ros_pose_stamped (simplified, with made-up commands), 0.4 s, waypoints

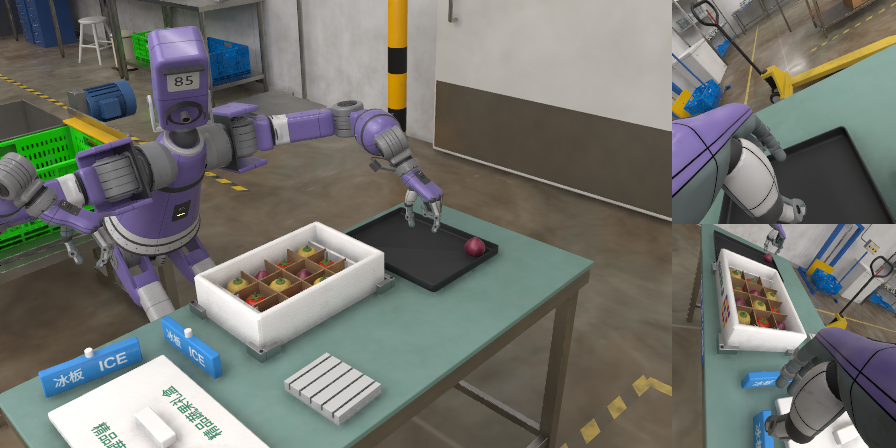R 359 -391 233, 0 1 -100, 62 78 0, 32, tips 15 23 124, 21 70 126, 4 70 126, -13 70 122. L 625 346 117, 4 -6 -100, -98 -19 -3, 31, tips 15 -15 124, 15 -78 125, 6 -43 74, -10 -40 66. Base. Camera 1586 -832 905, -66 60 -46, 69 72 -4
right_pose: {position: {x: 0.3589, y: -0.3907, z: 0.2331}, orientation: {x: -0.330, y: -0.944, z: -0.003, w: 0.001}}
right_gripper: {position: 0.0322}
right_thumb: {thumb_x: 0.0151, thumb_y: 0.0229, thumb_z: 0.1245}
right_index: {index_x: 0.0214, index_y: 0.0698, index_z: 0.1258}
right_middle: {middle_x: 0.0040, middle_y: 0.0704, middle_z: 0.1256}
right_ring: {ring_x: -0.0131, ring_y: 0.0704, ring_z: 0.1218}
left_pose: {position: {x: 0.6250, y: 0.3462, z: 0.1174}, orientation: {x: 0.771, y: -0.636, z: 0.034, w: 0.008}}
left_gripper: {position: 0.0306}
left_thumb: {thumb_x: 0.0149, thumb_y: -0.0150, thumb_z: 0.1240}
left_index: {index_x: 0.0149, index_y: -0.0782, index_z: 0.1254}
left_middle: {middle_x: 0.0057, middle_y: -0.0432, middle_z: 0.0742}
left_ring: {ring_x: -0.0098, ring_y: -0.0403, ring_z: 0.0662}
base: {forward: 0.0000, left: 0.0000, turn_left: 0.000}

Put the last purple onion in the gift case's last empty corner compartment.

right_pose: {position: {x: 0.3589, y: -0.3908, z: 0.2328}, orientation: {x: -0.330, y: -0.944, z: -0.003, w: 0.001}}
right_gripper: {position: 0.0324}
right_thumb: {thumb_x: 0.0153, thumb_y: 0.0229, thumb_z: 0.1245}
right_index: {index_x: 0.0213, index_y: 0.0698, index_z: 0.1258}
right_middle: {middle_x: 0.0040, middle_y: 0.0705, middle_z: 0.1256}
right_ring: {ring_x: -0.0131, ring_y: 0.0705, ring_z: 0.1218}
left_pose: {position: {x: 0.6845, y: 0.4857, z: 0.0842}, orientation: {x: 0.893, y: -0.449, z: 0.038, w: 0.005}}
left_gripper: {position: 0.0317}
left_thumb: {thumb_x: 0.0146, thumb_y: -0.0154, thumb_z: 0.1240}
left_index: {index_x: 0.0149, index_y: -0.0774, index_z: 0.1254}
left_middle: {middle_x: 0.0057, middle_y: -0.0432, middle_z: 0.0743}
base: {forward: 0.0002, left: -0.0002, turn_left: 0.000}
